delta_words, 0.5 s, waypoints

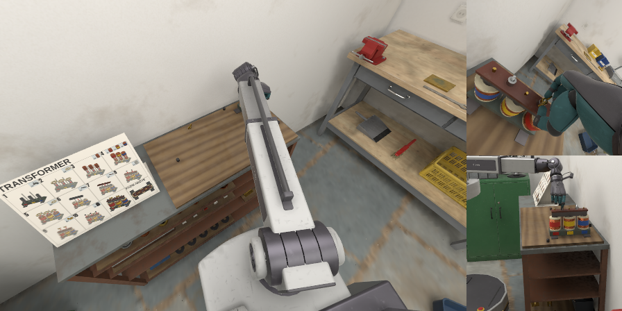R 129 674 804, 0 100 0, 83 0 56, 5, tips 18 31 104, 18 65 105, 6 36 87, -8 31 78, -18 32 71. Base. Camera 837, 0 82 57, 100 0 0

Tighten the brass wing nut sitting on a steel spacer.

R up 1 away 1 tipaway 0 open 14t502491501i498510499m501500501r500500499l500501501 B500500500
